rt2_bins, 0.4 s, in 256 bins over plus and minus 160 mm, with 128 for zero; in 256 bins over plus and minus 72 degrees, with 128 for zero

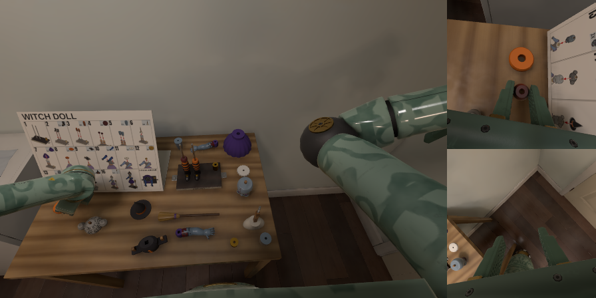R 354 -476 374, 28 -18 -94, -51 -86 1, 52. L 419 486 44, 11 57 -81, 98 -18 1, 24. Base. Head -3 52. Camera 124 -4 680, 61 -4 -79, -6 -100 0

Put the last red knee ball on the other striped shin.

0 128 128 128 128 128 128 134 146 61 171 128 127 120 255 128 128 128 128 128
